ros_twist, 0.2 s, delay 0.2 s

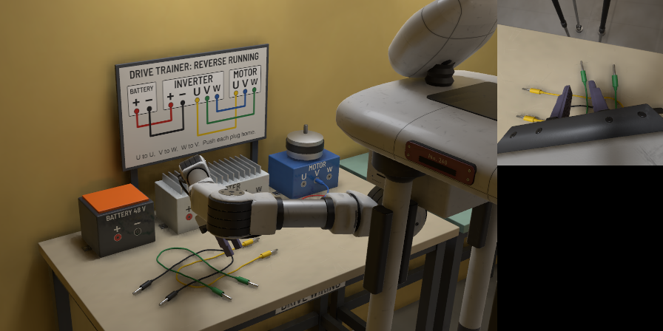R 611 168 90, -45 -22 -86, -43 90 -1, 32. Base. Camera -596 982 942, 75 -53 -39, -58 -82 1

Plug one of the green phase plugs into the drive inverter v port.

twist: {linear: {x: -0.002, y: 0.002, z: 0.001}, angular: {x: 0.00, y: 0.01, z: -0.01}}
gripper: {position: 0.032}
cmd_vel: {linear: {x: 0.000, y: 0.000}, angular: {z: 0.00}}
